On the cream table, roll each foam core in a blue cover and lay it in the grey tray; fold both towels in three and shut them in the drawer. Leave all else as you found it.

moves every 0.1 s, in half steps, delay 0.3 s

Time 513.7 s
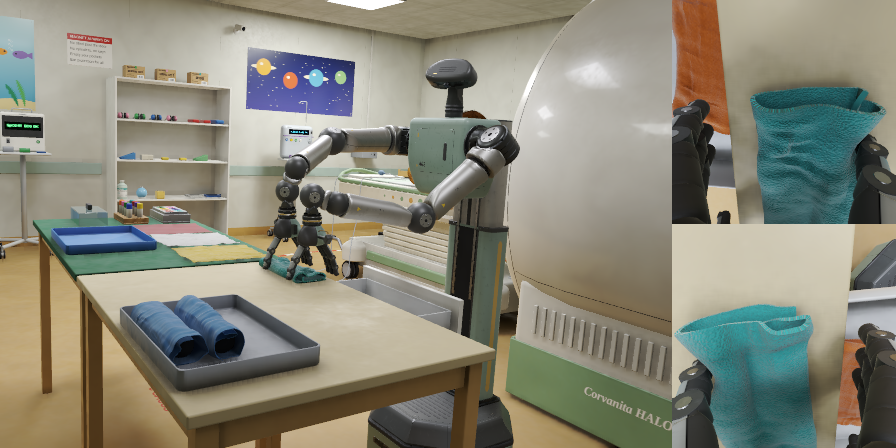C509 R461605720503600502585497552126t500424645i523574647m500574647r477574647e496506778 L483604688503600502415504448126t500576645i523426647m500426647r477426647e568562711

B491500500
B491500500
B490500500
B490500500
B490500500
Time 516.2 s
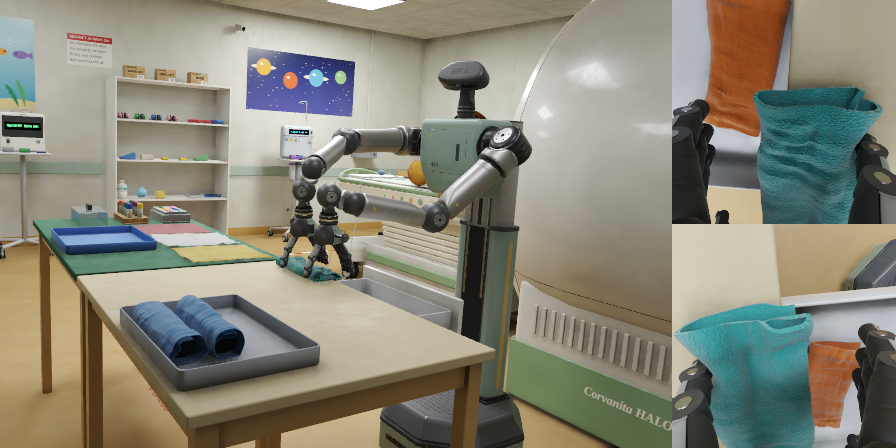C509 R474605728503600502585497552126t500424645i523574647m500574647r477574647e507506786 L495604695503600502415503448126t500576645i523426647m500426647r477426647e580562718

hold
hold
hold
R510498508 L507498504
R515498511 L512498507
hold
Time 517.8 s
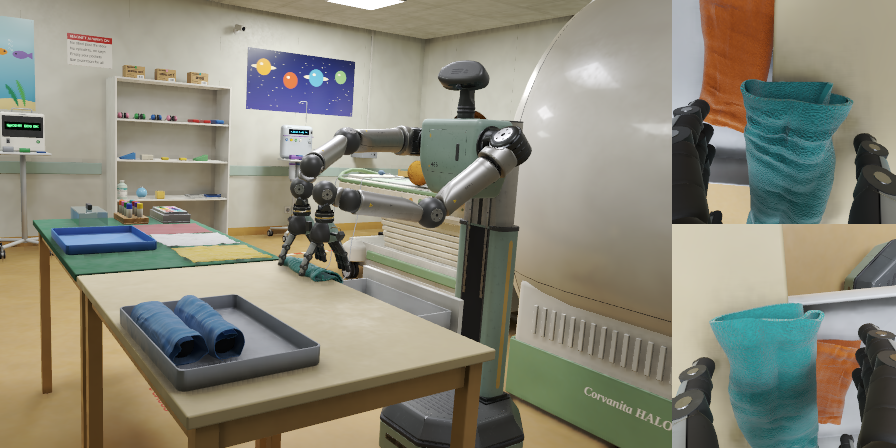C509 R472602726503600502585496552126t500424645i523574647m500574647r477574647e509505784 L492602693503600502415504448126t500576645i523426647m500426647r477426647e577558717

R510460503489500516500 L509466500489500516500
R508474502491500511500 L508478502493500512500
hold
hold
R500500500 L501500498
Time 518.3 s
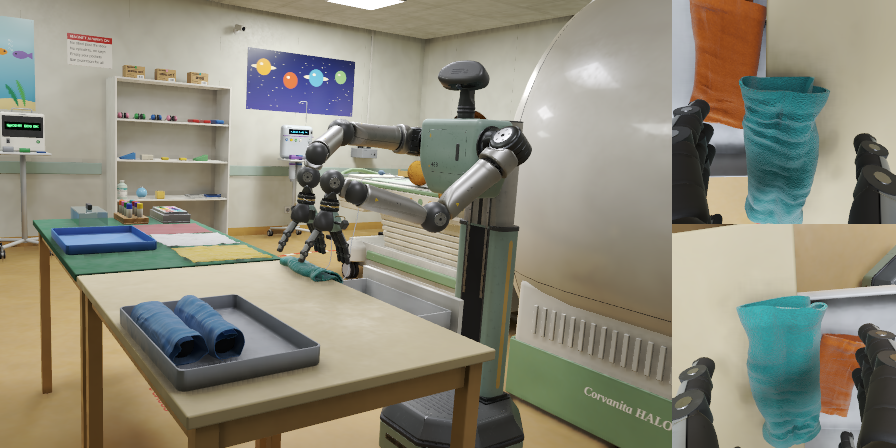C509 R472593726492600495585510552126t500424645i523574647m500574647r477574647e503498793 L492593693492600495415490448126t500576645i523426647m500426647r477426647e580562717

hold
hold
L503496504
L503496504
hold
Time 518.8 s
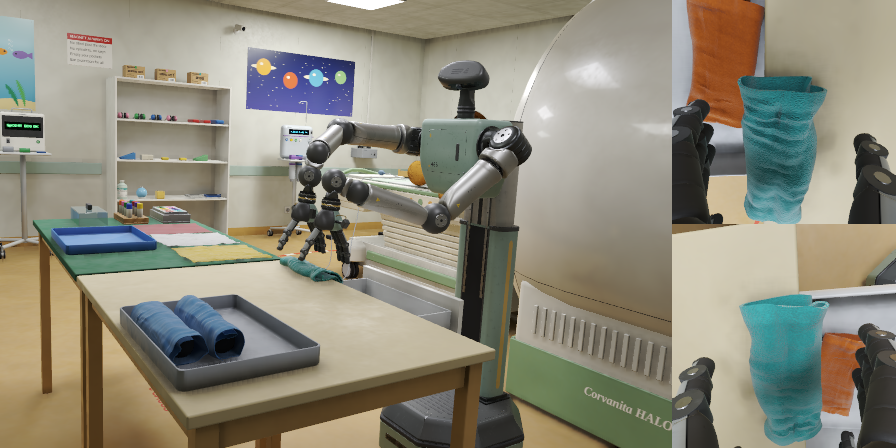C509 R472593725491599494585510552126t500424645i523574647m500574647r477574647e503497795 L491593692491599495415489448126t500576645i523426647m500426647r477426647e581563717

hold
R512496507494500510500t500502500i500498500m500498500r500498500 L514498508495500509500t500498500i500502500m500501500r500502500
R523494513489500519500t500505500i500495500m500494500r500495500 L525494512488500518500t500494500i500506500m500505500r500506500
R525492516487500523500t500508500i500492500m500491500r500492500 L529494514486500522500t500491500i500508500m500508500r500509500
R525492512486500522500t500510500i500490500m500490500r500490500 L527494513486500522500t500490500i500510500m500510500r500510500
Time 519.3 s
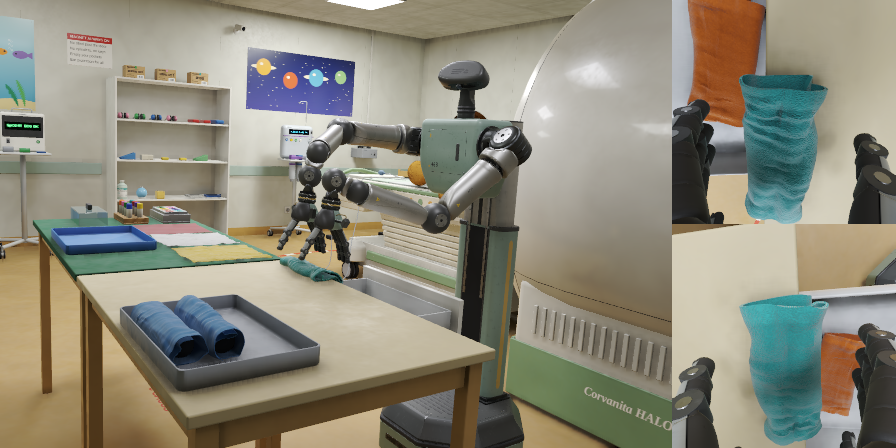C509 R472593726490599494585511552126t500425645i523574647m500574647r477574647e503497795 L491592693490599494415489448126t500576645i523426647m500426647r477426647e581563718

R524496511486500522500t500510500i500489500m500490500r500490500 L525498512487500523500t500490499i500510499m500510499r500510499
R522500510486500522500t500508500i500489500m500490500r500490500 L524500511487500523500t500492499i500510499m500510499r500510499
R522500510487500523500t500507500i500490500m500489500r500490500 L522500510487500520500t500493500i500510500m500510500r500510500
R520500509487500523500t500506500i500490500m500489500r500490500 L522500510487500520500t500494500i500510500m500510500r500506500
R520502509486500522500t500507500i500496500m500496500r500497500 L520502509487500523500t500493500i500505500m500505500r500506500
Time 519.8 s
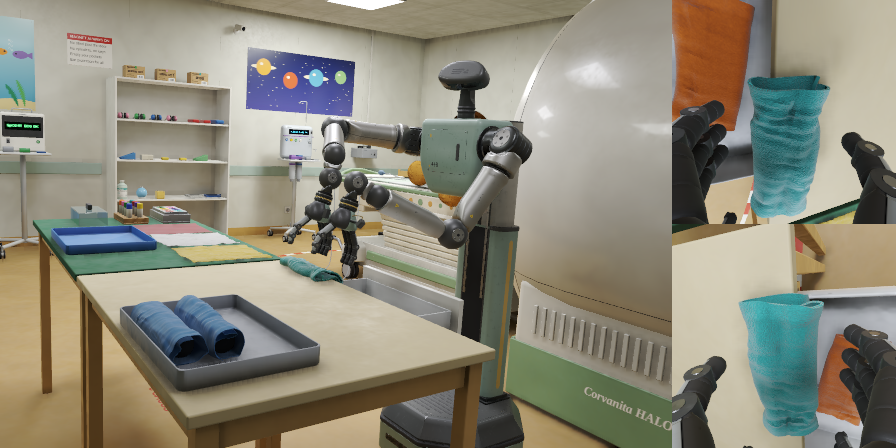C509 R478592729470594482580535549106t500437645i523560647m500560647r477560647e497495808 L498592696470594482420465451105t500563645i523440647m500440647r477440647e596575718

R520506509486500522500t500507499i500496499m500496499r500497499 L520506509487500523500t500492500i500505500m500505500r500505500
R520512509487500523500t500504500i500501500m500500499r500501500 L522510510487500523500t500499500i500501500m500501500r500502500
R518514508488500521500t500501500i500497500m500497500r500497500 L520514509487502523500t500498500i500505500m500504500r500504500
R518518508486500522500t500498500i500499500m500499501r500499500 L518518508486502522500t500501500i500501500m500501500r500502500
R518518505486500522500t500502500i500498500r500497500 L516518509486500522500t500496499m500501500
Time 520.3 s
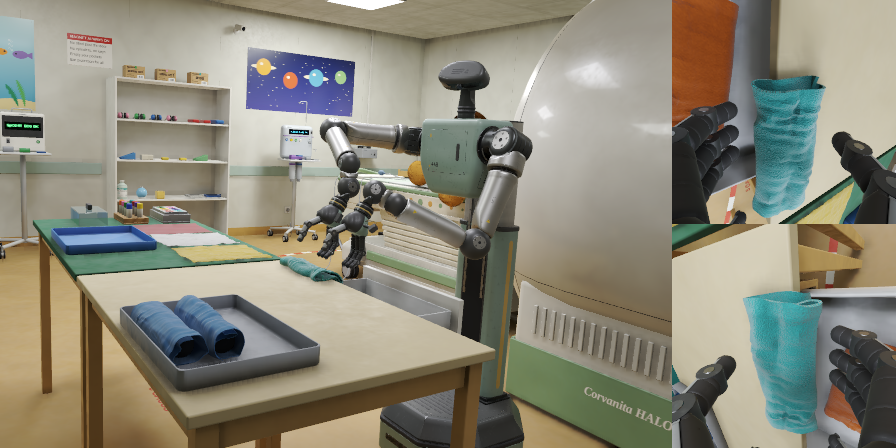C509 R483593731451582470570557543086t500446645i523550647m500549646r477551647e496497813 L503593698452582470430443457086t500554645i523450647m500450647r477450646e613581709

R515520506487500520500m500499500r500500499e502524485 L513520510488500521500t500497500i500501500m500501500r500501500
R510522506487500520500t500508500i500497500m500496500r500497500 L511522509489502519500t500498500i500499500m500499500r500500501
R507526504488500521500t500503500i500499500m500500499r500499500 L510528508490502517500t500499500i500501500m500501500e476428432
R507532504489500519500t500503500i500499500m500499500r500498500 L508532507490500517500t500498500i500499500m500499500e460434453
R505536503488500518500t500500499i500501500m500502500r500501500 L510540508490500517500m500499500e447450475
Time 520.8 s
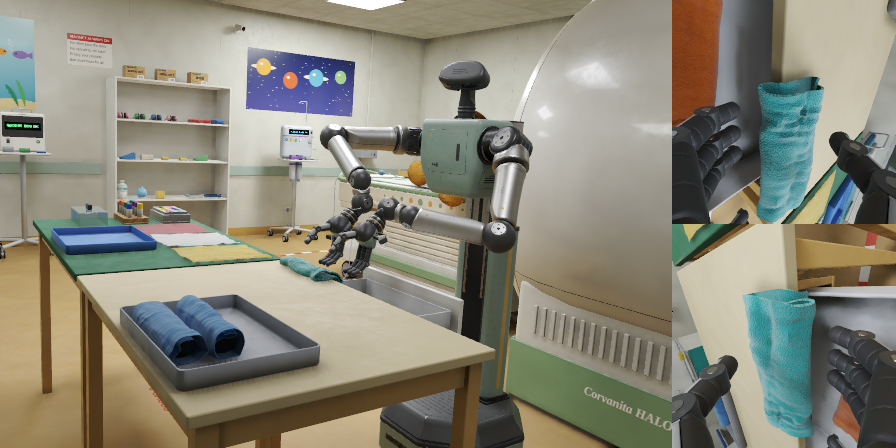C509 R486598732437567461557574535083t500447645i523549647m500548647r477549646e496503810 L507597700436566461444425465082t500552645i523453647m500452647r477452646e623570682

R507544504487500520500r500501500 L509546505487500520500t500498500m500499500e443472500
R504538505489500519500r500501500 L507540504489500516500m500501500r500500499
R503518502 L505518503493500508500m500501500
hold
hold
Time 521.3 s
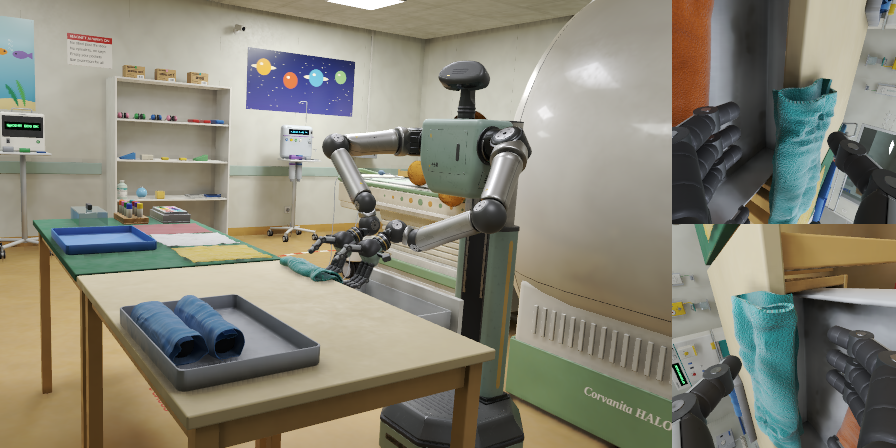C509 R487608733426549455542587526080t500450645i523548647m500548647r477548647e499511803 L508607700426549455458413474081t500550645i523452647m500452647r477452647e611554671

L503498504500500500500
R497498501t500497500i500503500m500503500r500503500 L497500501t500503500i500497500m500496500r500497500
R490500494t500495500i500505500m500505500r500505500 L490504494t500505500i500495500m500495500r500495500
R482500488r500504500 L482504488
R475500484 L477504485
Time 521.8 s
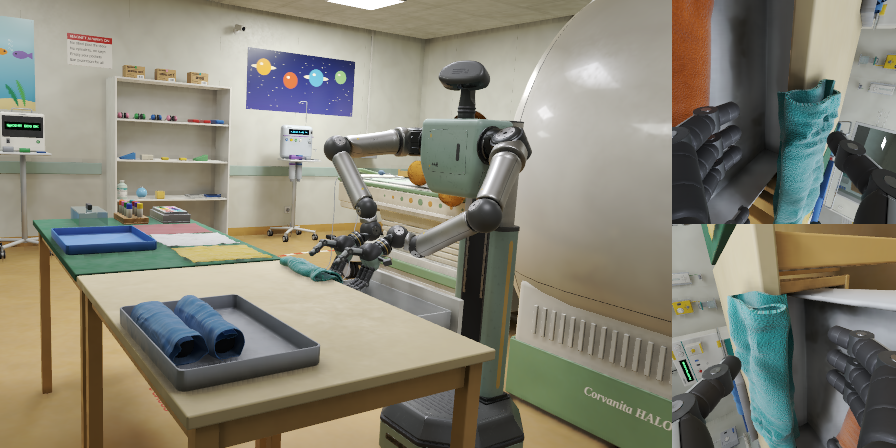C509 R487609733425547454540588525080t500450645i523548647m500548647r477548647e500513801 L508608700425547454460412476080t500550645i523452647m500452647r477452646e608553672

R471500482 L471500482
R471500482 L471500482
R471498482 L471500482
R473498483e501494494 L472498484
R474498485e495500504 L476496486
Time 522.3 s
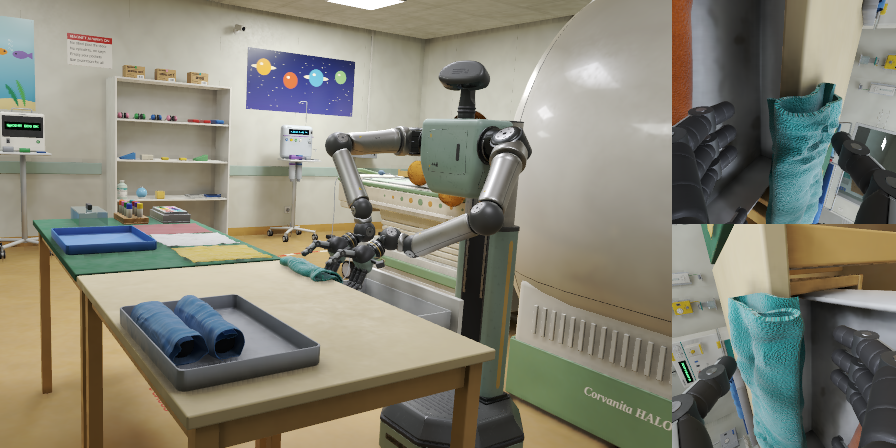C509 R481610729424547454540588525089t500446645i523552647m500552647r477552647e502510797 L501610696425547454460412475089t500554645i523447647m500448647r477447646e610555673

R476496489e496502507 L479494488
R486492492e493500508 L484494491
R491488495e494500510 L491490495
R497490498e496500507 L497488498
Re498502503
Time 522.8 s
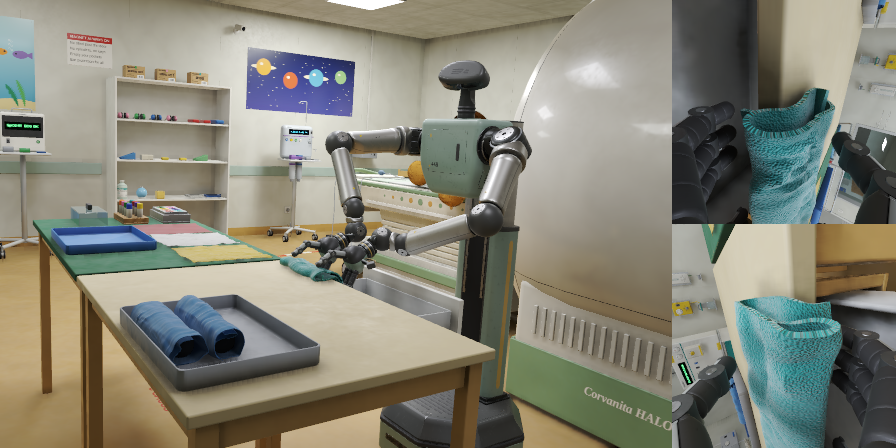C509 R473610724424547454540588525089t500446645i523552647m500552647r477552647e502509796 L494609692425547454460412475089t500555645i523447647m500448647r477447646e610557674

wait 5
L501498503
hold
hold
hold
R504496505t500507500i500497500m500497500r500497500 L503498502t500495500i500503500m500503500r500504500
R506494506t500508500i500496500m500495500r500495500e496506511 L506496506t500493500i500505500m500505500r500506500
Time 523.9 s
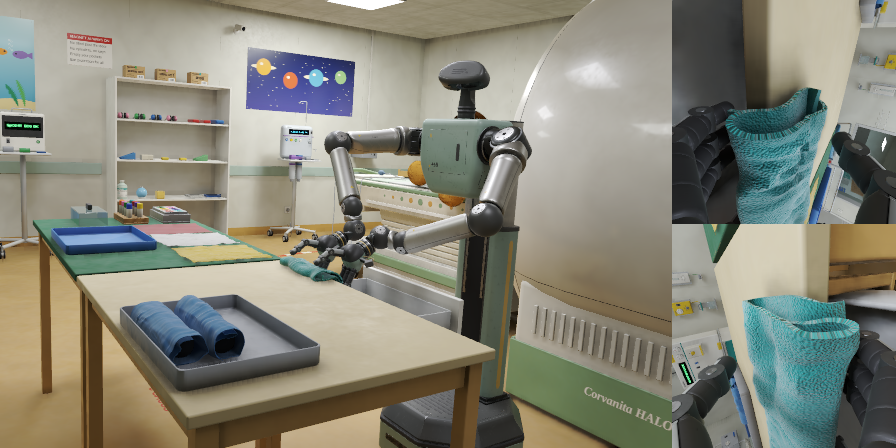C509 R473608724425547454540588525089t500446645i523552647m500552647r477552647e501509799 L493608691425547454460412475089t500555645i523447647m500448647r477447646e610557674

R510496508i500496500r500495500e494510515 L510498508
R513500510t500502500i500495500m500495500r500495500e495512513 L513500510t500497500i500505500m500505500r500506500
R513500510i500495500m500495500r500495500e498508508 L516500509i500505500m500505500r500506500
R514498508i500495500m500495500r500495500e498504503 L516498509t500499500i500505500m500505500r500506500
R514496508t500502500i500495500m500495500r500495500 L514494508t500498500i500505500m500505500r500505500
R510494508t500503500i500495500m500495500r500495500 L510494508t500496500i500505500m500505500r500505500
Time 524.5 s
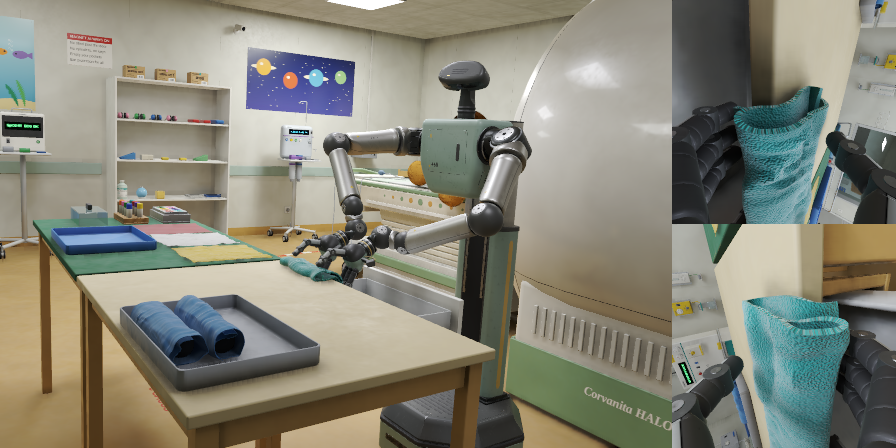C509 R474608725425547454540588525078t500452645i523548647m500548647r477548647e500510802 L495608692425547454460412475079t500549645i523452647m500452647r477453646e610556674

R508494507t500504500i500495500m500495500r500495500 L508494507t500496500i500505500m500505500r500505500
R508494507t500504500i500495500m500495500r500495500 L508494507t500496500i500505500m500505500r500505500
R509494505t500505500i500495500m500495500r500495500 L509492505t500496500i500505500m500505500r500505500
R509492505t500505500i500495500m500495500r500495500 L509492505t500496500i500505500m500505500r500505500
R507492504t500505500i500495500m500495500r500495500 L507492504t500495500i500505500m500505500r500505500
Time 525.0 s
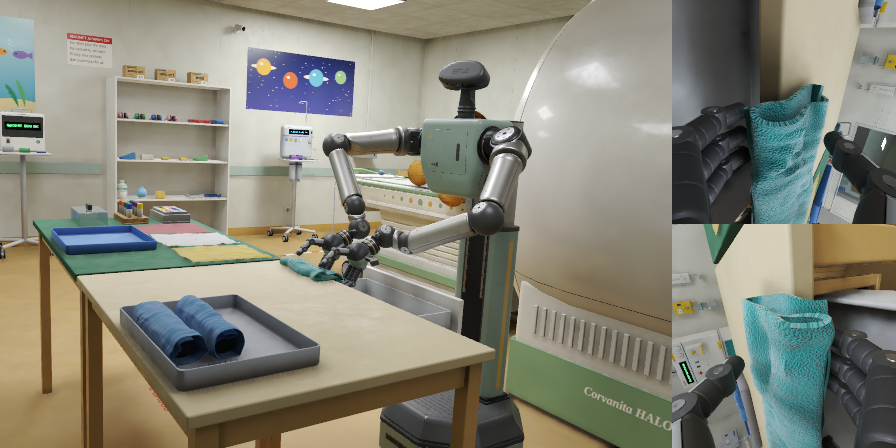C509 R477607726425547454540588525069t500454645i523541647m500540647r477540647e499511803 L498607694425547454460412475069t500546645i523459647m500460647r477461646e610555673

R507492504t500505500i500495500m500495500r500495500 L507492504t500495500i500505500m500505500r500505500
R504492505t500505500i500495500m500495500r500495500 L504494505t500495500i500505500m500505500r500505500
R504494505t500505500i500495500m500495500r500495500 L504494505t500495500i500505500m500505500r500505500
R504494505t500505500i500495500m500495500r500495500 L504494505t500495500i500505500m500505500r500505500
R505496503t500505500i500495500m500495500r500495500 L507494504t500495500i500505500m500505500r500505500
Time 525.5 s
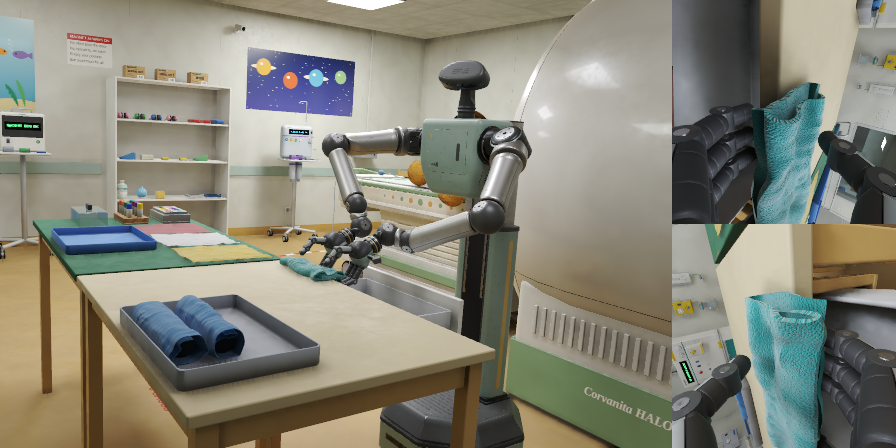C509 R479606727425547454540588525056t500460645i523534647m500534647r477534647e498511805 L499606695425547454460412475057t500541645i523466647m500467647r477468646e610554672

R505498503t500505500i500494500m500495500r500495500 Lt500495500i500505500m500505500r500505500
Rt500505500i500494500m500495500r500495500 L505500503t500495500i500505500m500505500r500505500
R503498502t500505500i500494500m500495500r500495500 Lt500495500i500505500m500505500r500505500
R503500502t500505500i500494500m500495500r500495500 L503500504t500495500i500505500m500505500r500505500
R505502503t500505500i500494500m500495500r500495500 L504500505t500494500i500505500m500505500r500505500
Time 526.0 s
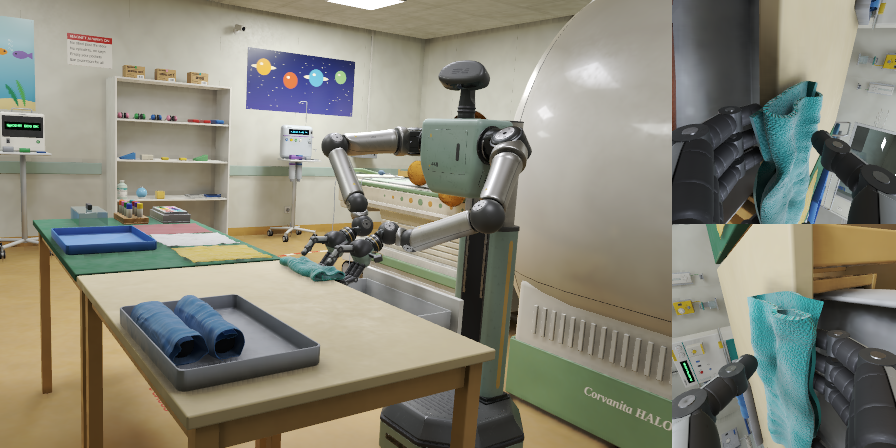C509 R480605728425547454540588525042t500467645i523527647m500526647r477526647e498511806 L500605696425547454460412475043t500534645i523473647m500474647r477475646e610554671

R505502503t500505500i500494500m500495500r500495500 L505502503t500494500i500505500m500505500r500505500
R505502503t500505500i500494500m500495500r500495500 L505502503t500494500i500505500m500505500r500505500
R503502502t500505500i500494500m500495500r500495500 L505504503t500494500i500505500m500505500r500505500
R503504504t500505500i500494500m500494500r500495500 L504504505t500494500i500505500m500505500r500505500
R503504504t500505500i500494500m500494500r500495500 L503504504t500494500i500505500m500505500r500505500
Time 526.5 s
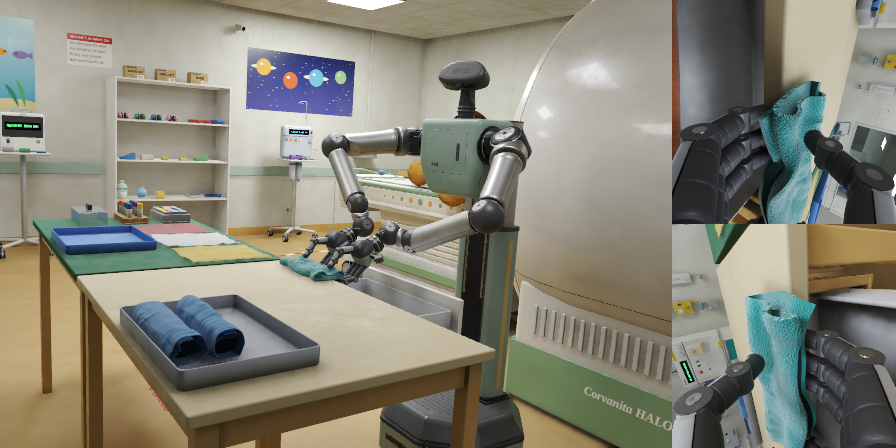C509 R481606729425547454540588525028t500473645i523518647m500519647r477519647e498511805 L501606696425547454460412475029t500527645i523480647m500481647r477482646e610554672

Rt500505500i500494500m500494500r500495500 L503502502t500494500i500505500m500505500r500505500
R503500502t500505500i500494500m500494500r500495500 L503502502t500494500i500505500m500505500r500505500
Rt500505500i500494500m500494500r500495500 L503500502t500494500i500506500m500506500r500505500
Rt500505500i500494500m500494500r500494500 Lt500494500i500506500m500506500r500506500
Rt500505500i500493499m500494499r500494500 Lt500493499i500506499m500507499r500506499
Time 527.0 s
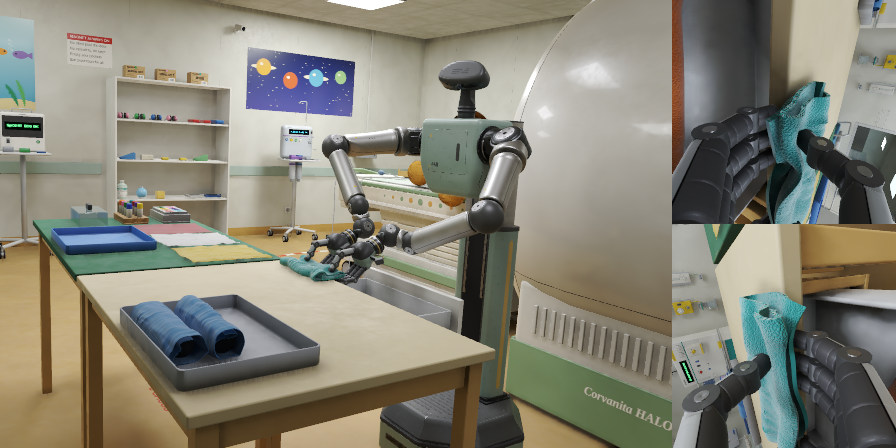C509 R481607729425547454540588525014t500480645i523510647m500511647r477512647e498512805 L501607696425547454460412475014t500520645i523487647m500488647r477489647e610554672

Rt500506500m500493499r500494500 Lt500497499i500506500m500508499r500506500
Rt500502499r500494499 Li500506499m500508498r500507499
Rt500506498m500495498r500497499 Lt500495498i500504499m500504498r500504499
Rt500511496i500495498m500493497r500496498 Lt500489496m500505497r500503498
Rt500515494i500493497m500491496r500494497 Lt500485495i500504498m500507497r500504498
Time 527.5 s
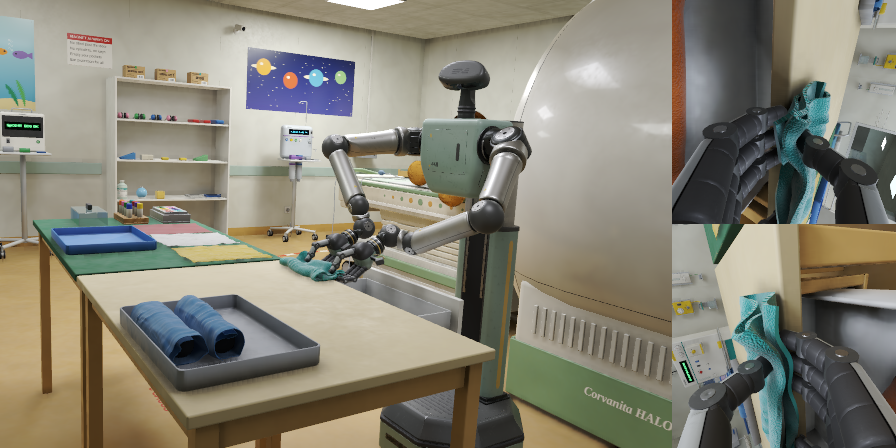C509 R481607729425547454540588525007t500483646i523502647m500507648r477506647e498512805 L502607697425547454460412475008t500518647i523494647m500492648r477494647e610554672

Rt500515494i500493497 Lt500483493i500505497m500509496r500505497
hold
Lt500484494
hold
R501494503 L503494504501500498500r500505498
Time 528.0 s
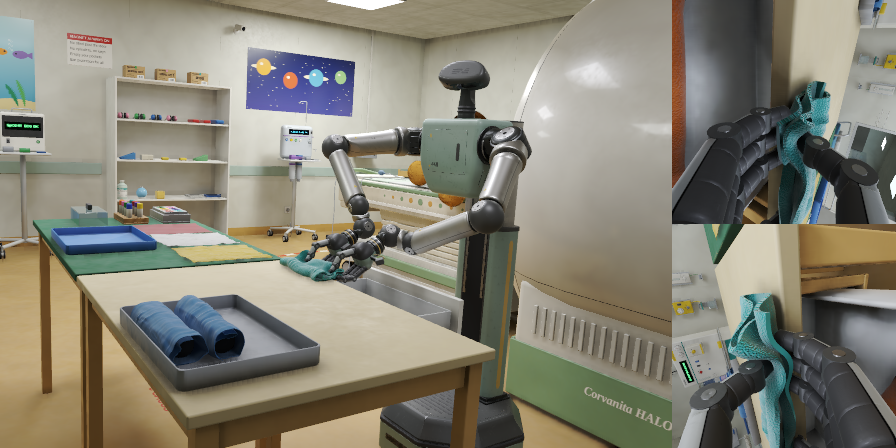C509 R481607729425547454540588525006t500483646i523500647m500507648r477503646e498512805 L502607697425547454460412476007t500517646i523497646m500492648r477496647e610554672

R501478503504500493500 L503478504506500494500
R500462500508500486500 L501462503509500489500
R502456501509500484500 L501456503508500486500
R503460502509500484500 L503458502509500484500
R506464501509500484500 L505462498511500485500
R508468498511500485500 L508466498511500485500
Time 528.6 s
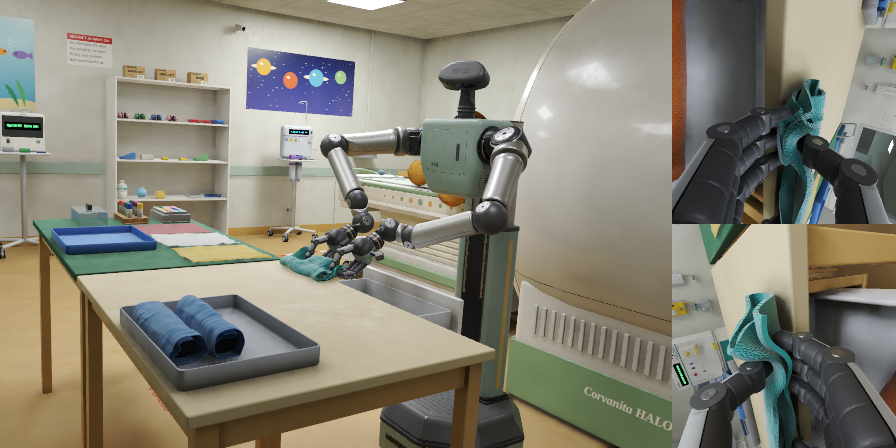C509 R481603729427552456544585527005t500484646i523500646m500507648r477503646e497512810 L501603697427552456456415472007t500516646i523497646m500492648r477497646e613555671

R514474496510500487500 L509472496508500486500
R518480496508500486500 L514480492508500486500
R527488492508502486500 L524488486507500488500
R536492488510502487500 L532492484509500489500
R545496484510500487500 L538492478509498489500
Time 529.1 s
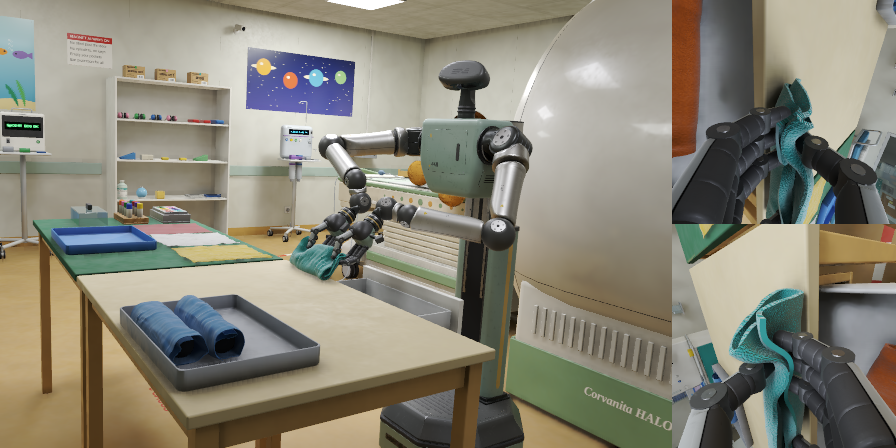C509 R483595728436566461556575535005t500484645i523500646m500507648r477503646e495512816 L503594697436566461444425465007t500516646i523497646m500491648r477497646e622569682

R549498482507500488500 L539496476507498488500
R547500481506500490500 L537498475505498491500
R543504480504500493500e516488454 L532504475504500493500
R541510479503500495500e518478451 L532510475501500494500
R538518480502500497500e521476450 L531518476500498496500
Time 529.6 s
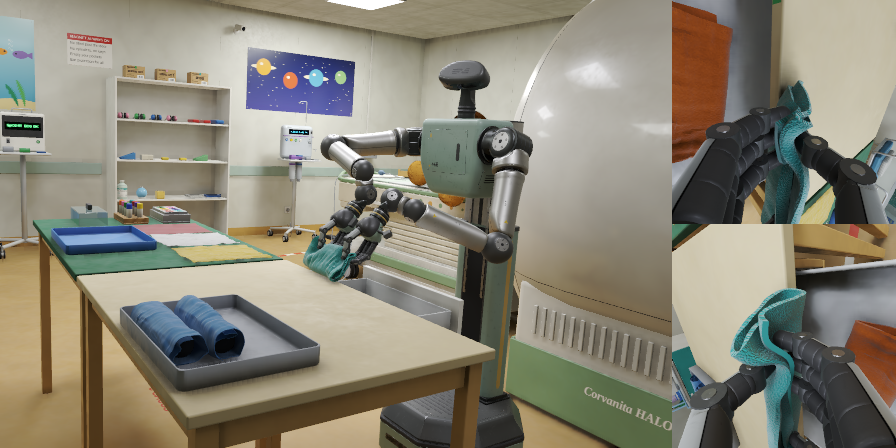C509 R493593725445576466565565540005t500484645i523500646m500507649r477503646e497512808 L512593692445576467435435460007t500515646i523497646m500491648r477497647e628582702

R536524481502500497500e520488456 L528522474502498497500
R531528481502500497500e521502462 L524526477
R525530484e518516471 L517530482501500498500
R521530487 L512532482
R517532489 L509534484
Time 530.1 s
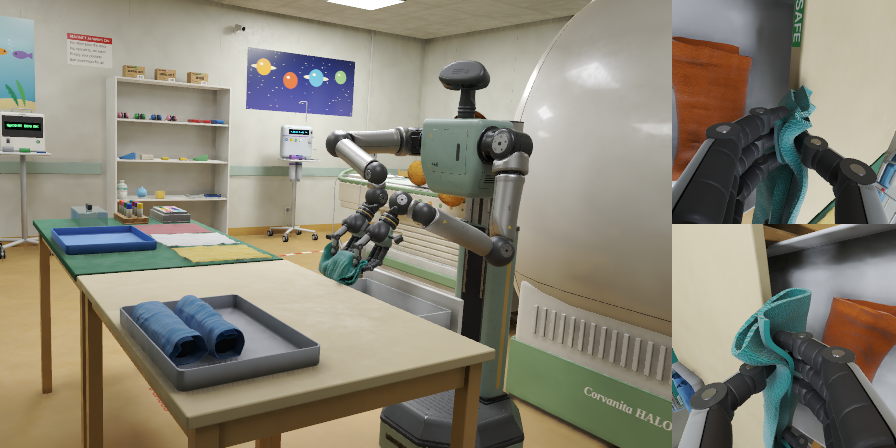C509 R504598719448580468568561541005t500485645i523500646m500508649r477503646e502508795 L520597684449580468432440458007t500515646i523496646m500491648r477496647e633586711

R514538492499500502500 L508536486498500503500
R511542492498500503500 L506540490
R508540493498500503500 L505540491498500503500
R504522497 L502524497e511496488
R502506501 Le501500503
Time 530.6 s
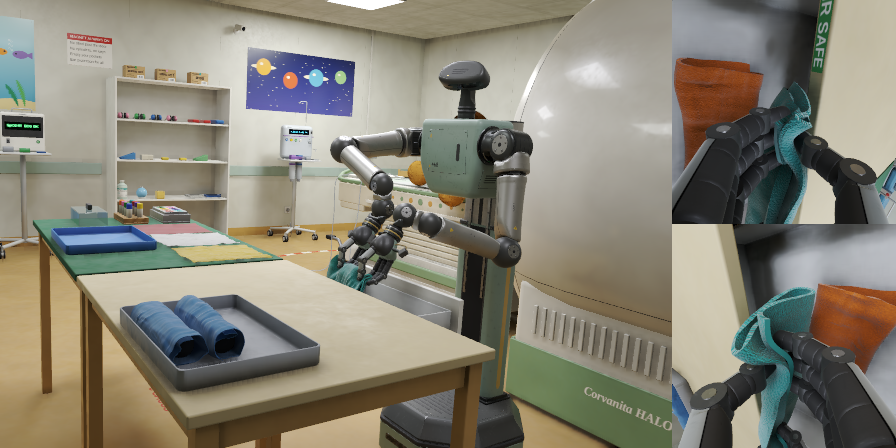C509 R509607715449580469568560542005t500485645i523500646m500508649r477503646e507514789 L523607679449580469432440458007t500515646i523496646m500491648r477496647e639587709

hold
hold
hold
hold
hold
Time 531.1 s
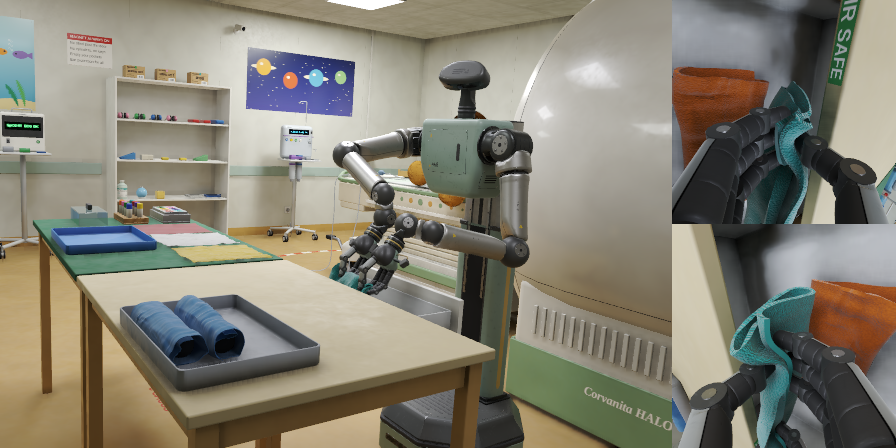C509 R510613713447579468567561541005t500485645i523500646m500508649r477503646e509518787 L524613678447579468433438459007t500515646i523496646m500491648r477496647e643585706

hold
hold
R492508498498500503500 L500508500499500502500
R486520492497500505500 L502518501498500503500
R486524492 L503524499497500505500
R490522494495500504500 L503524499497500505500
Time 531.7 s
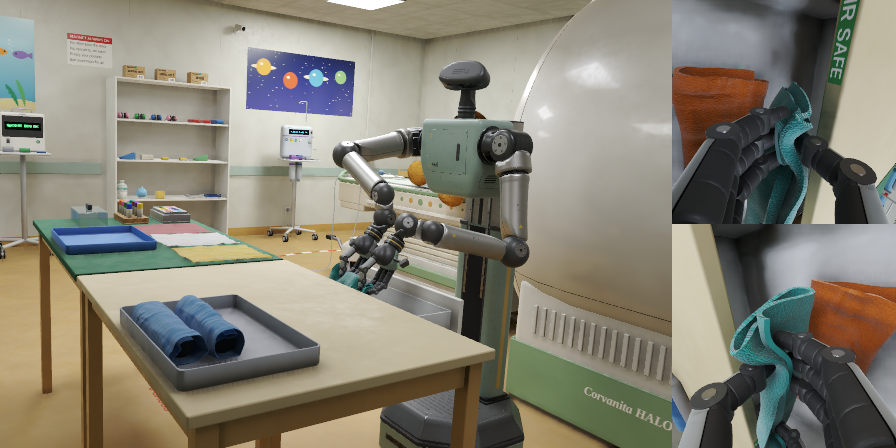C509 R510613713447579468567561541005t500485645i523500646m500508649r477503646e509518787 L524613678447579468433438459007t500515646i523496646m500491648r477496647e643585706

R496522500495500504500 L503522502497500505500
R501522503497500505500 L503520504
R504522505497500505500 L504522505498500503500
R511524509 L507524504497500505500
R515522511496500503500 L510524508497500505500
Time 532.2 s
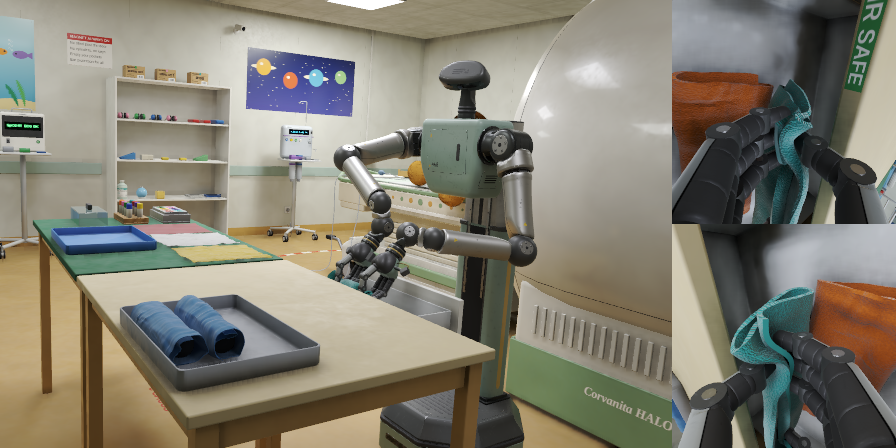C509 R506619712444576466565565539005t500485645i523500646m500508649r477503646e510522786 L524619678444576466435435460007t500515646i523496646m500491648r477496647e647583700

R516522511497500505500 L511522509497500505500
R516520511497500505500 L511520509
R518520512 L512520507
R518518512 L511518509499500502500
R517518514 L511516509
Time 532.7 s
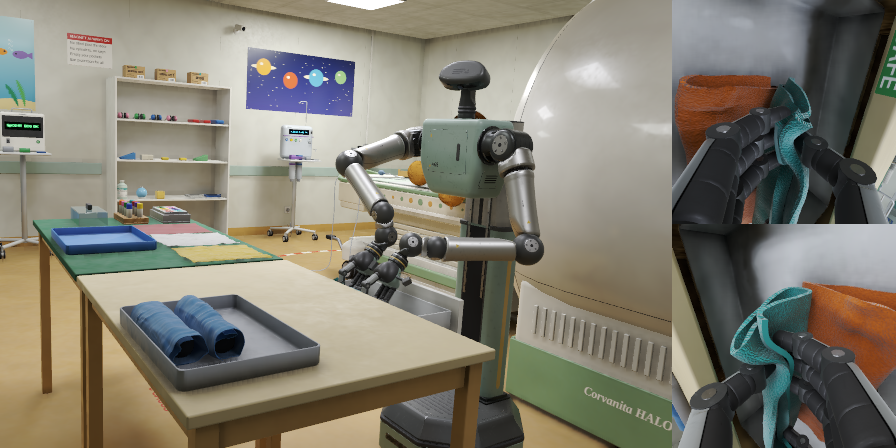C509 R509626713441573465562568538005t500485645i523500646m500507649r477503646e512527785 L525625679441573465438431462007t500515646i523497646m500491648r477496647e651581696

R517516514 L513516510
R520516513 L515516511
R522514514 L515514511501500498500
R519512515501500498500 L515512511
R519510515503500495500 L515510511502498497500
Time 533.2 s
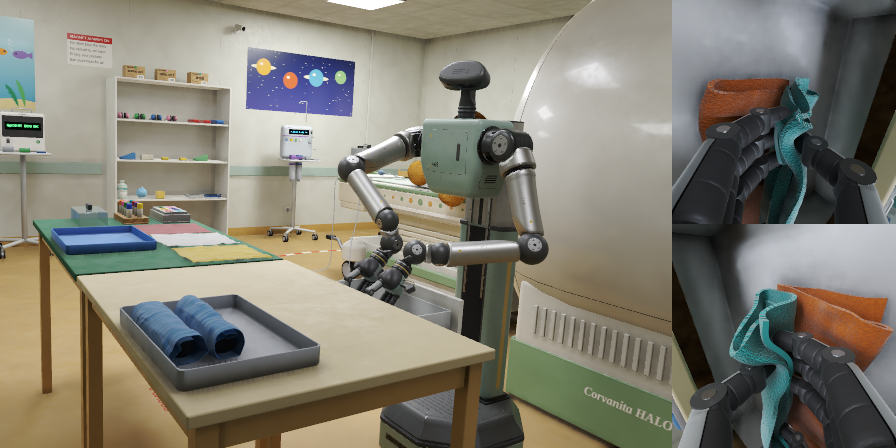C509 R513631716441572464561569538005t500484645i523500646m500507649r477503646e514531785 L528631680440572464439431462007t500515646i523497646m500491648r477496647e653580696

R519510515503500495500 L515510511503498495500
R512506511 L510504508
hold
R501498503
hold
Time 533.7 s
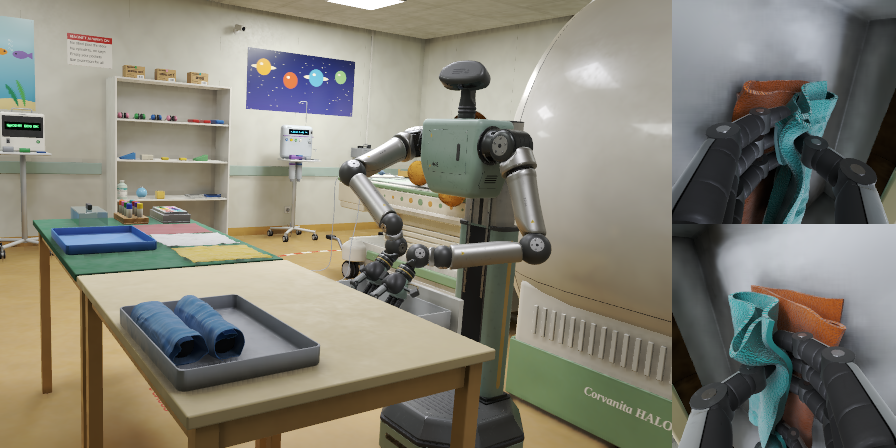C509 R519635719443574465563567539005t500485645i523500646m500507649r477503646e515535786 L532635683443574465437433461007t500515646i523497646m500491648r477496647e656580696

Li500504498
R501494503501500498500t500508497i500502499m500496497r500501499 L501494503501500498500t500491496i500499499m500505497r500499499
R503490504502500497500t500498499i500513500m500507498r500512500 L503490504502500497500t500501498i500489500m500494498r500489500
R503488504503500495500t500492500i500515500m500512498r500517500 L504490505503500495500t500508499i500486500m500488498r500487499
R504490505504500493500t500490500i500520500m500514498r500516500 L504492505504500493500t500510500i500483501m500488499r500484500
R506490506504500493500t500491500i500515500m500511499r500512500 L504492505504500493500t500509500m500490500r500488500
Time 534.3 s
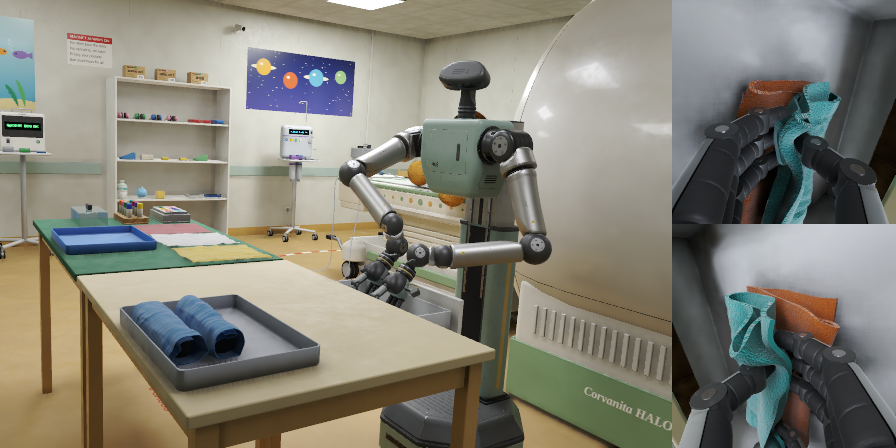C509 R519635719443575466564566539006t500485645i523501646m500509648r477504646e515535786 L533634683444575466436434460007t500515646i523495646m500490648r477494647e656580696

R508492507505500491500t500496500i500509500m500506500r500506500 L508492507505500491500t500504500i500494500m500496500r500493500
R511496509505500491500m500502500 L511494509505500491500r500498500
R513498510504500493500e498494499 L514496512505500491500
R516498511505500491500 L516500513505500491500
R516498511507500488500 L516500511506500490500
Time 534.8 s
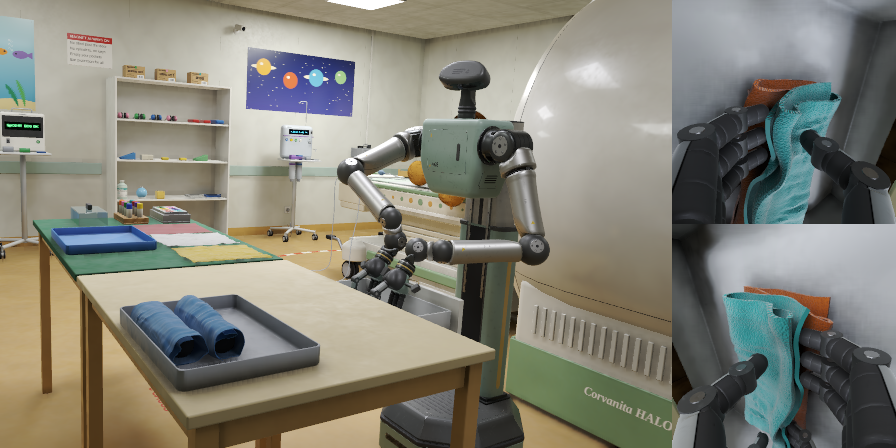C509 R521633721449580469568560542030t500476645i523522646m500523646r477522646e513533787 L535633684449580469432440458029t500524645i523478647m500477646r477477646e655581699

R516500513507500488500 L516500511507500488500
R516500511507500488500 L516500513507500488500
R518500512507500488500 L516498513507500488500
R516500511509500489500 L516498511507500488500
R516500511509500489500 L516500511507500488500
